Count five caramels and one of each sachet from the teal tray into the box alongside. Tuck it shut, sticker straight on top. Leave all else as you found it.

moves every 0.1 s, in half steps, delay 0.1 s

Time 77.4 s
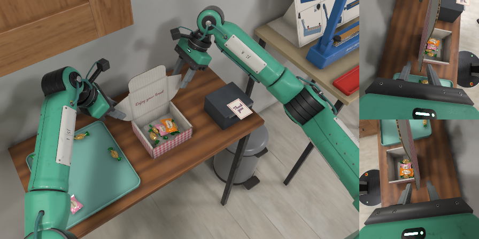C555 R497680417456585470444500583040e592676389 L454680387544585530557500418042e440654279

R501498498 L503498499500500500460
L503498499500500500460
L501498498500500500480
hold
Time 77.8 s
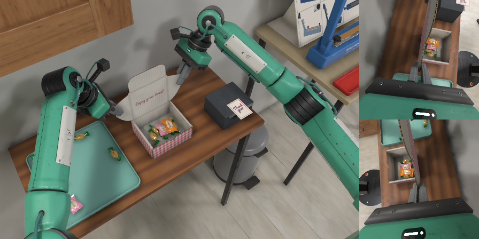C555 R497680417456585470444500583001e592676389 L454680387544585530557500418002e440654280

hold
hold
R504498495500508500500 L504498495500492500500
R506498494500518500500 L504498493500482500500
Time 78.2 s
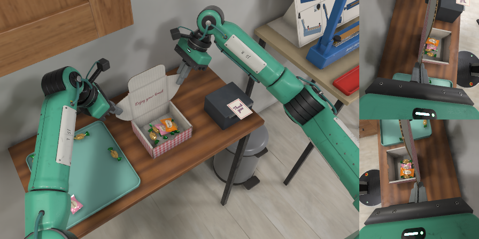C555 R497680417456585471444500583001e593677389 L454680387544585531558500418001e440654279

R507498490500526500500 L507498490502474501500e483490474
R506498489500532500500 L510498488502468501500
R506498487500536500500 L510498488500464500500
R506498487500536500500 L509498490500464500500
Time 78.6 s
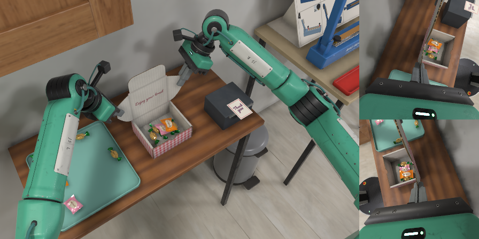C555 R498680415451585481463500593001e599681390 L456680385536585539574500432001e435651271

R504498487500536500500 L511498493500464500500
R504498489500536500500 L511500493500466500500
R502496488500536500500 L511500491500466500500
R502496488500536500500 L511500493500464500500
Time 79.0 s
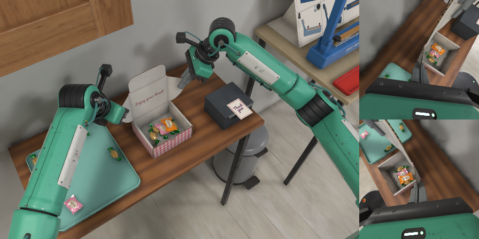C555 R499680412447585495491500600001e604683391 L458680384524584548589500455001e433648266

R502498486500534500500 L511500493500464500500
R502498486500534500500e496508499 L512500495499464502500
R500498487500536500500 L512500495497466501500
R497498489500536500500 L512500495498464499500
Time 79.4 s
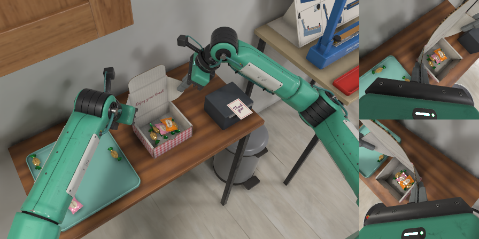C555 R499680410448585510518499598001e605685391 L460680383510584553598500481001e434643264

R497496489500536500500 L511500497500464500500
R498498487500536500500 L511500497499466502500
R498498487500534500500 L511500497497464501500e522466517
R497498489498534499500 L513500500497464501500
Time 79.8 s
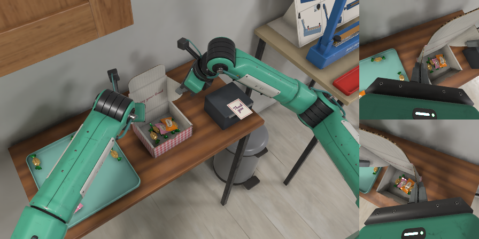C555 R498680407452584524544500590001e603684391 L463680383496584554600500508001e437636265

R495496490500536500500 L513500500499464502500
R495498490502536501500 L513500500501466503500
R498498487505534504500 L511502497505466504500
R501502484508532507500 L514504496508468507500
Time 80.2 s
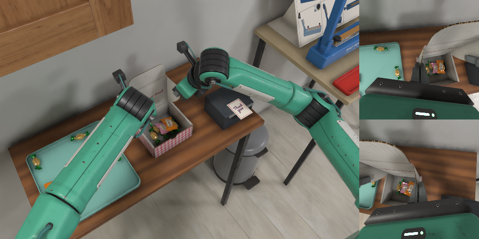C555 R496680405459584537566500575001e598683390 L466680383481583552594500534001e442631269

R504506482515526511500 L515508492515474511500
R505508483522520517500 L514512488522480516500
R508512482525512521500 L512514483526488517500
R512514483527506519500 L512516483527494519500
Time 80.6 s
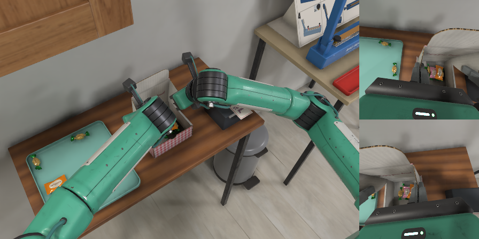C555 R497682401458573554579499562001e600687390 L469682382465573559586501551001e443628269

R511516485527502519500 L510520482527496521500e497504501
R512516487527502519500 L509520484527498521500e498510506
R512518487529502520500 L509522484527500521500e495520509
R510518488527500519500 L507522485527500519500e495526515
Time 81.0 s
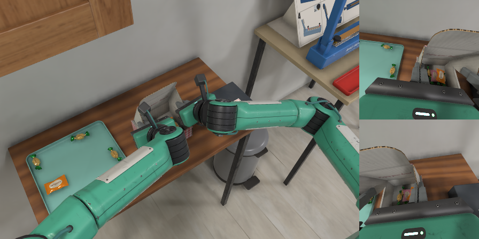C555 R499686398450552569580498560001e608694390 L471686379454552572585502552001e442630269

R506514489524500516500e531486508 L504520489522498516500
R502510488519500512500e527426519 L502516492515498513500
R498506487515500511500e513376519 L502514492513500511500
R498508487513500511500e501334511 L504514493512500510500
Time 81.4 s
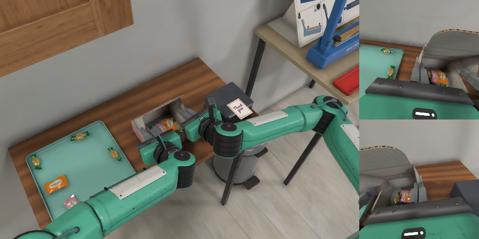C555 R500690396445534576580497560001e613680393 L472689377449533579585503553001e441634271

R500512487513498511500e485320495 L506514494512500510500
R508508496510498507500e479344481 L505512497510500509500
R508500502506498502500e485404482 L504506499
Re496470492
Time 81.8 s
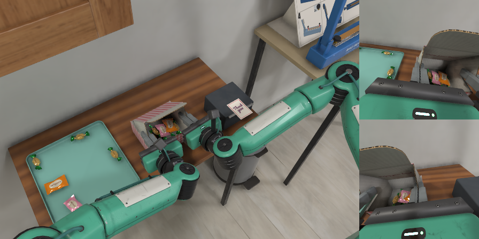C555 R500692395443522579581496559001e610649391 L473691376447522582584503554001e442637274

hold
R502498501500500500500 L501504498
hold
hold
R502496501500500500514
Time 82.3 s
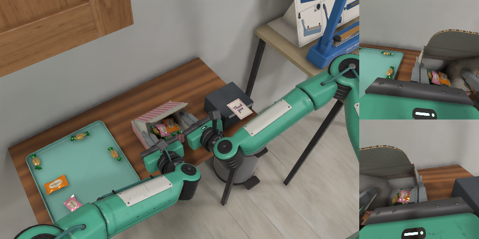C555 R501692395443523579581496559001e610649391 L473691376447522582584503554001e442637274

R502496501500500500510
hold
hold
R505496491
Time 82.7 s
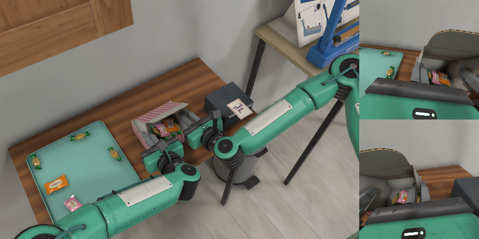C555 R501692396443523579581496559011e610649391 L473691376447522582584503554001e442638274

R522488469
R536478453499496497500e518482497
R535464463494488492503
R527454481490480486500
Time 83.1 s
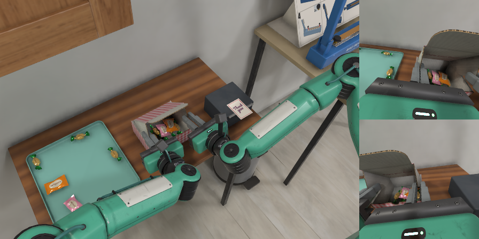C555 R506689389441525577579495561011e616644390 L473691376447522582584503554001e442638274

R522450497487474481494
R518448504485472481500e587454484
R513448506485472481500
R504452508485472481500
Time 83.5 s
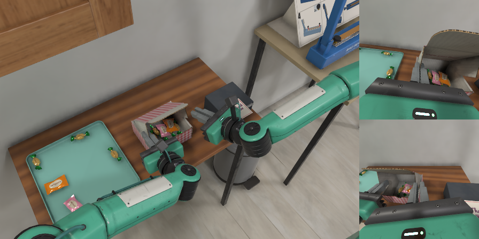C555 R511678388432540562565493576006e634635387 L473691376447521582584503554001e442638274

R493454508483470480500
R483458507483470480500
R472462508485472481500
R464466507486472479504
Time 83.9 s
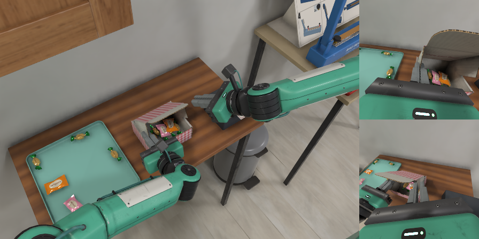C555 R508668391428557540546494589006e638628383 L473691376447521582584503554001e442638274

R457470503485470481504
R452476493486472483497
R440492470491480489500e429494500
R433506453495490494500
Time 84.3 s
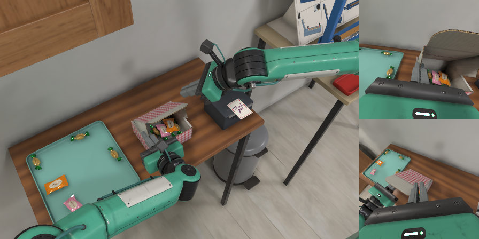C555 R498663391431569520526499596005e627625383 L473691376447521582584503554001e442638274

R442510450
R463514457
R490522465500500500500
R509526471
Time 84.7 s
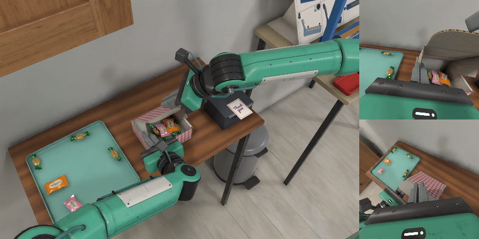C555 R487666381431571517524500597005e617623382 L473691376447521582584503554001e442638274

R517528474
R513530473
R507536473e492500499
R499540477
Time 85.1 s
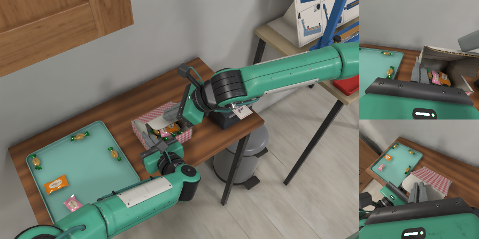C555 R490672376431570517524500597004e618623382 L473692376447521582584503554001e441638274

R494538487
R490536497
R490528505
R491520510
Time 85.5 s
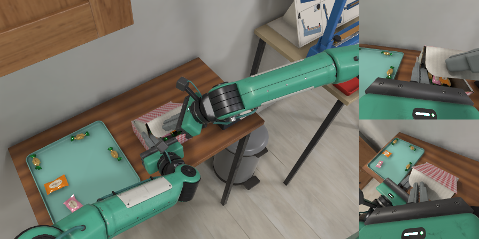C555 R488680374431571517524500597005e615626383 L473692376447521582584503554001e441638274

R496512507
hold
R499506502
R500502500
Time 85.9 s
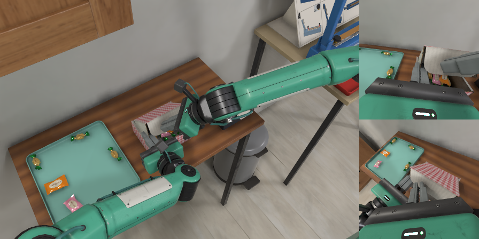C555 R487682375431570517523500597004e615626383 L473692376447521582584503554001e441638274

R504492493
R510480488 L500500500496500499514
R511470491 L501500498498500499510
R509472497 L505498491
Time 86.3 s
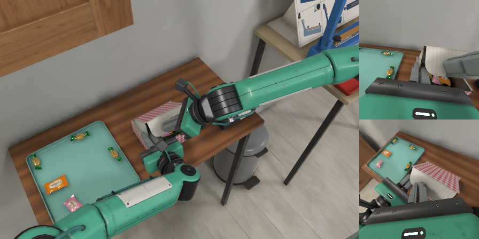C555 R489678374431571517524500597004e616625382 L473692376447522582584503553011e441638274

R504482499 L520490469
R503490499 L527482448496502499505e494482479
L513480447494510492500e478480449
L493480456490520484505e464482415
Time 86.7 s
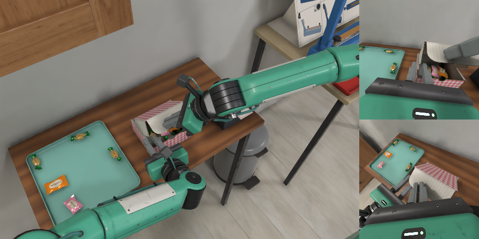C555 R489676374431571517523500597005e617624382 L476689367451525583586503551016e439635268

L480482464487526481500
L473486473487526481506
L473488481485528481500
L473488487485528481506
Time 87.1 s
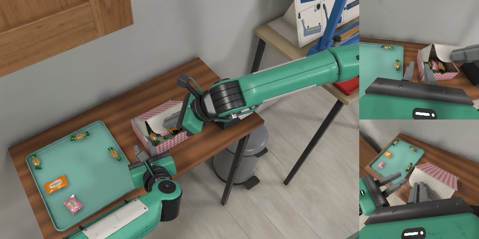C555 R489676374431571517523500597004e617624382 L471686361473540588594494532027e431633245

L476488497486528479500e483510429
L479492508486528479508
L479494519486528479500e503484478
L482494524487528481507e509478499
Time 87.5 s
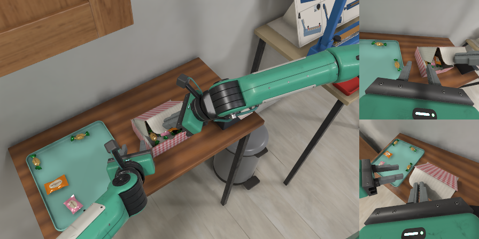C555 R489676374431571517524500597004e617624382 L465685363499552586597481513041e429632234

L486496525490524484500e509484511
L490496526492518487500e502504520
L490496530490518486507e486542525
L489498534488524484500e476574534
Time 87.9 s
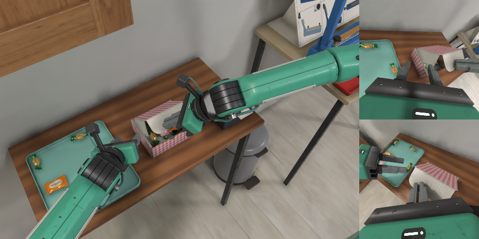C555 R489676374431571517523500597004e617624382 L462684369518557580596471499055e429634237

L486500538487528481507
L486498538487528481500
L488496536487528481508
L488496536488528479500
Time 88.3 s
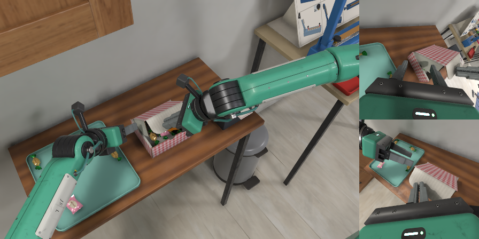C555 R489676374431571517524500597005e617624382 L458684378542560567588456484070e426650248

L491496535488528479507
L497496535487528481500
L509494537488524484500
L530496545493516489500
